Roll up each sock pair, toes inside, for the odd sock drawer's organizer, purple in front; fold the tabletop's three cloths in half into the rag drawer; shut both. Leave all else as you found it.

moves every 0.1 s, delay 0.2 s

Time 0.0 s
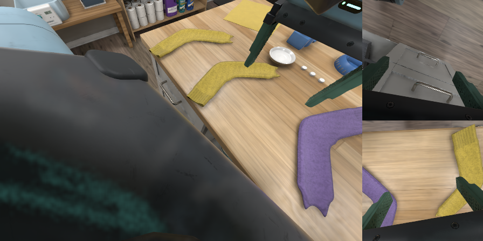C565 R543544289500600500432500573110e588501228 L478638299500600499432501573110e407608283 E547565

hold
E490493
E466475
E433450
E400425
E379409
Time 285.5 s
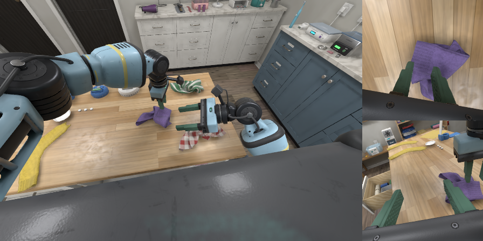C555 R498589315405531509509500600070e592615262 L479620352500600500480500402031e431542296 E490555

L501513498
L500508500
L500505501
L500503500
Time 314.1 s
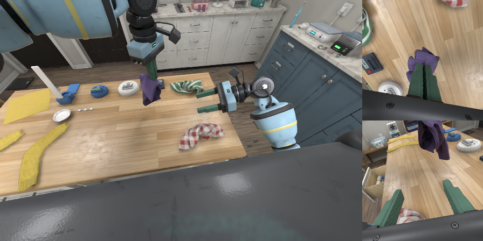C555 R516589334406534500500500600068e595609273 L476572346500600500457500410003e422516291 E490555

hold
hold
hold
hold
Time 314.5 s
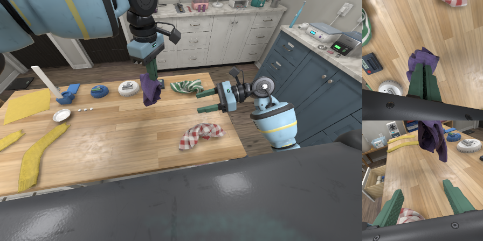C555 R516589334406534500500500600068e595609273 L476572346500600500457500410003e422516291 E490555

hold
hold
hold
hold
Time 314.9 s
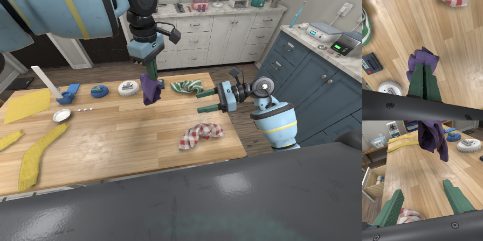C555 R516589334406534500500500600068e595609273 L476572346500600500457500410003e422516291 E490555

hold
hold
hold
hold
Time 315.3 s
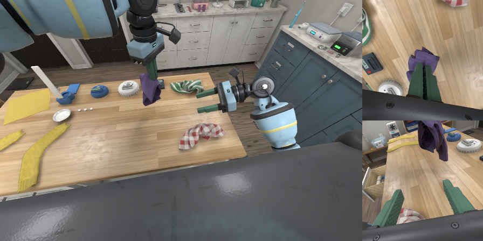C555 R516589334406534500500500600068e595609273 L476572346500600500457500410003e422516291 E490555

hold
hold
hold
hold
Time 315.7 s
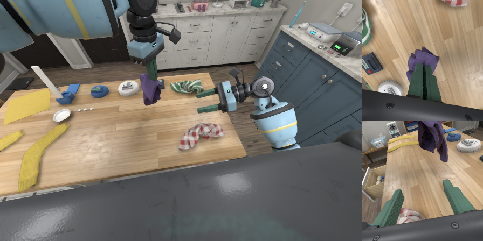C555 R516589334406534500500500600068e595609273 L476572346500600500457500410003e422516291 E490555

hold
hold
hold
hold
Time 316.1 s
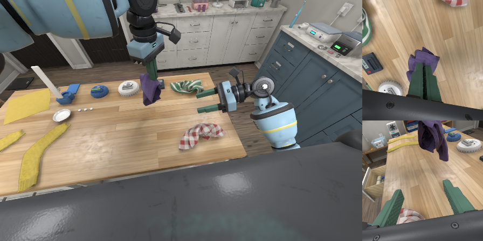C555 R516589334406534500500500600068e595609273 L476572346500600500457500410003e422516291 E490555

hold
hold
hold
hold
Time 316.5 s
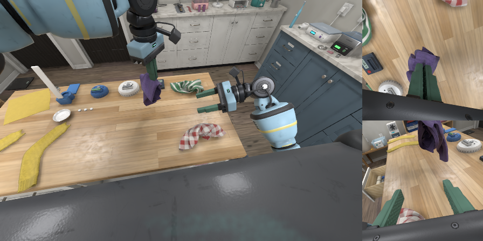C555 R516589334406534500500500600068e595609273 L476572346500600500457500410003e422516291 E490555

L501505501
L501512502
L501522504e502509503
L502529505e504511504
L503535505
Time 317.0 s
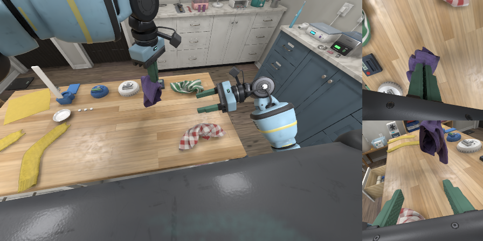C555 R516589334406534500500500600068e595609273 L477577347500600500457500410003e422519291 E490555

L503536505
L501536503
L500533501
L499528496
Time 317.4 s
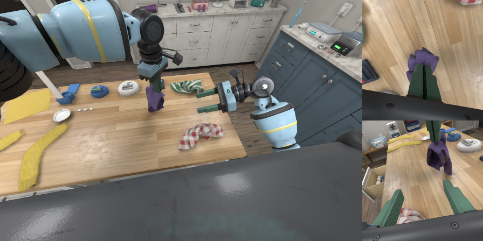C555 R516590334406534500500500600068e595609273 L478593348500600500457500410003e424527294 E490555

L496523491e492506499
L494520488
L493518486
L493518485
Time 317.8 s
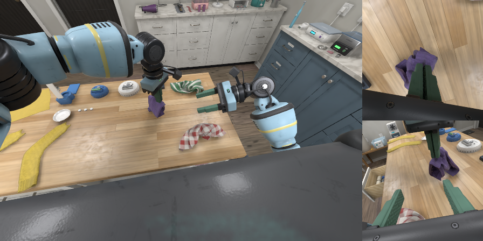C555 R516589334406534500500500600068e595609273 L477603346500600500457500410003e422531294 E490555

L493517485
L493517485
L492516484
L492516484
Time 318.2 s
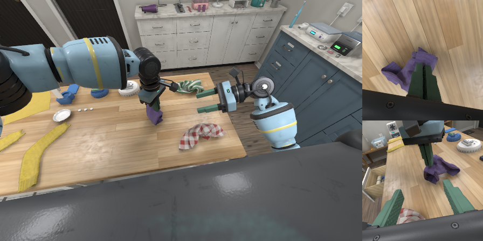C555 R516590334406534500500500600068e595609273 L473611339500600500457500410003e415533292 E490555

L493516484
L493516484e490502497
L493515484
L493513486
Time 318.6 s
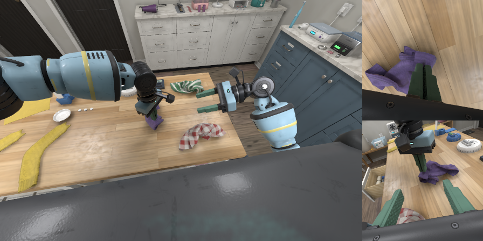C555 R516589334406534500500500600068e595609273 L470618331500600500457500410003e410535291 E490555

L493512487
L494512487
L495512488
L496509491
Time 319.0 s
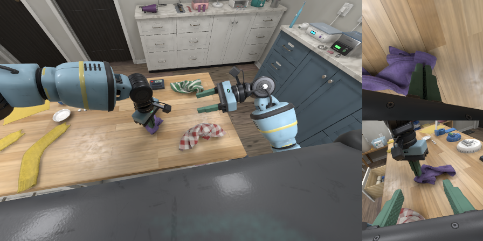C555 R516589334406534500500500600068e595609273 L467623325500600500457500410003e406537289 E490555

L497505494
hold
L500501499
hold
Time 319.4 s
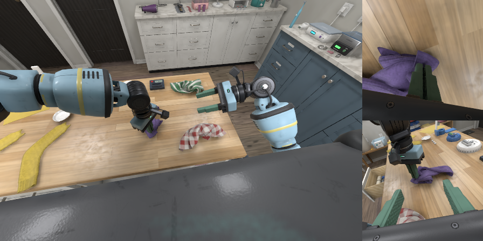C555 R516589334406534500500500600068e595609273 L466626323500600500457500410003e404538289 E490555

hold
L500500500500500500510
L500500500500500500504
hold
L500500501500500500506
hold
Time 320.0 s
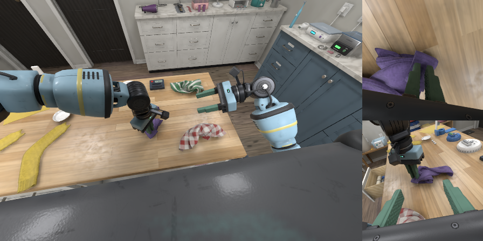C555 R516589334406534500500500600068e595609273 L466626322500600500457500410004e404538289 E490555

L500499500
L500499500500500500508
hold
L500499500500500500506
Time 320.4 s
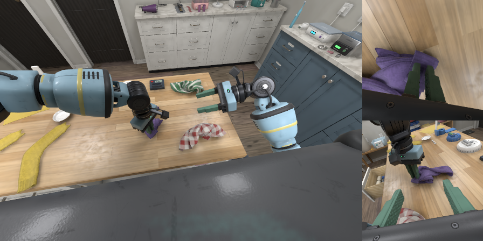C555 R516589334406534500500500600068e595609273 L466626323500600500457500410017e404538289 E490555

L500497500
L500495500500500500503
L500490499
L500486500
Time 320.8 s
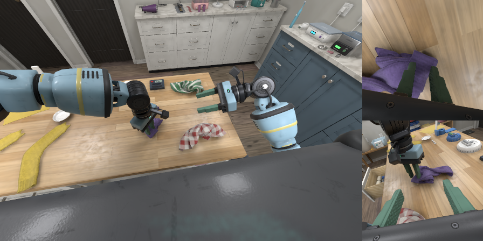C555 R516589334406534500500500600068e595609273 L466625323500600500457500410024e404537288 E490555

L500483501e499487498
L502482504500500500504
L506483512
L510487521
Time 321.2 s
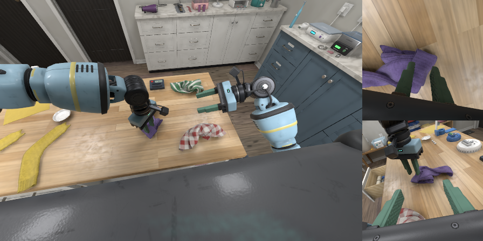C555 R516589334406534500500500600068e595609273 L466620323500600500457500410027e404534288 E490555

L515489531
L518491537
L518492538
L516494535500500500503
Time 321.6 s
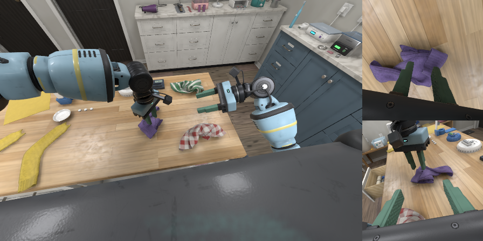C555 R516590334406534500500500600068e595609273 L471613334500600500457500410031e413533292 E490555

L512496526
L508497517
L504498508
hold
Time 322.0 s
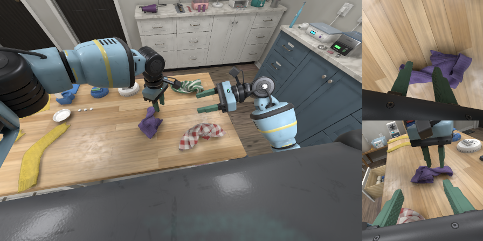C555 R516590334406534500500500600068e595609273 L477611346500600499457499410034e423536294 E490555

hold
hold
hold
hold
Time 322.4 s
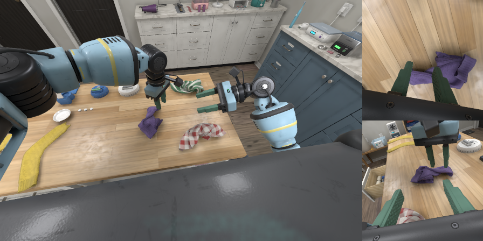C555 R516589334406534500500500600068e595609273 L478611348500600500457500410034e425537295 E490555

L495503503500496500500e500498500
L489505507500491500504
L483508511500487500500
L479511514500483500504
L477513515500482500500
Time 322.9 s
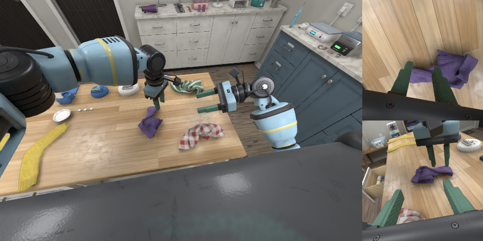C555 R516589334406534500500500600068e595609273 L475612350500600500465500406038e424537295 E490555

L478512514500482500500
L481513512500485500500
L485514510501488500500
L491516506501493500500
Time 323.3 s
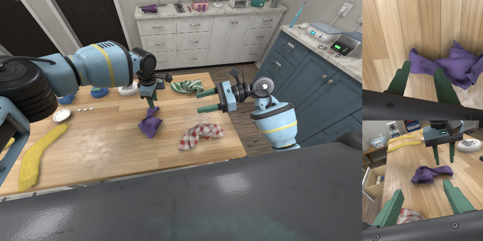C555 R516589334406534500500500600068e595609273 L465617356500600500491500400041e423542295 E490555

L497517502
L500518500500500500500
L500518500
L500516500e506507500
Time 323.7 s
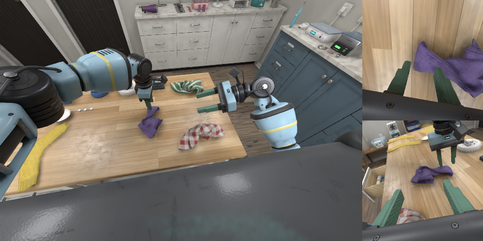C555 R516589334406534500500500600068e595609273 L462624358500600500500500400041e424547295 E490555

L501513500e506505500
L500508501e503504500
hold
hold
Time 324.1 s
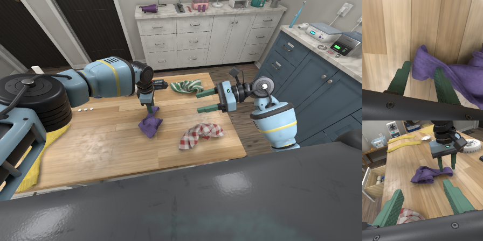C555 R516590334406534500500500600068e595609273 L462631359500600500500500400041e426550295 E490555

L500499500500500500494
hold
L500501500
hold
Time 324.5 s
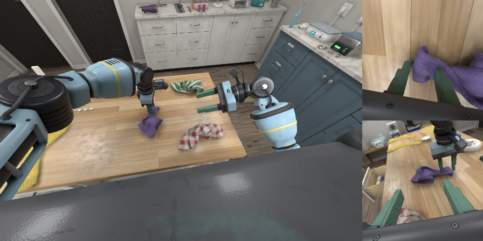C555 R516589334406534500500500600068e595609273 L462631359500600500500500400035e426550295 E490555

hold
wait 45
L500500500500500500490
L500500500500500500490
hold
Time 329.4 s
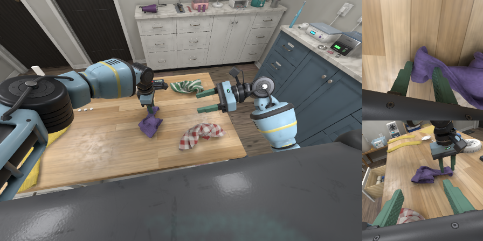C555 R516590334406534500500500600068e595609273 L462631359500600500500500400035e426550295 E490555

L500501500500500500503
L500501500500500500496
hold
hold
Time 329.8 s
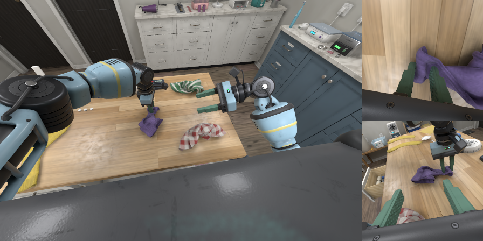C555 R516590334406534500500500600068e595609273 L462631359500600500500500400028e426550295 E490555

hold
L500500500500500500493
hold
hold
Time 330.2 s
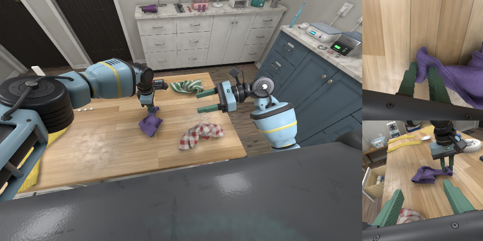C555 R516590334406534500500500600068e595609273 L462631358500600500500500400015e426550295 E490555

hold
L500501501500500500495
hold
hold
hold
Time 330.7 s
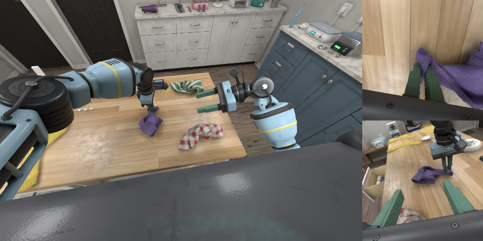C555 R516590334406534500500500600068e595609273 L462632359500600500500500400009e426550295 E490555

L500500500500500500497
hold
L500501500
hold
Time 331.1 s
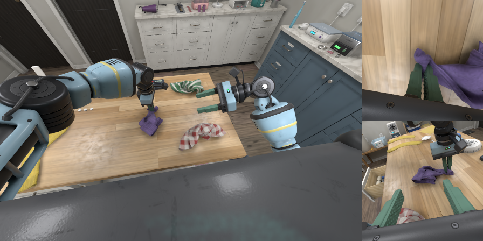C555 R516590334406534500500500600068e595609273 L462632359500600500500500400006e426550295 E490555

hold
L500501500500500500490
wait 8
L500496499
L500491497
L501483496
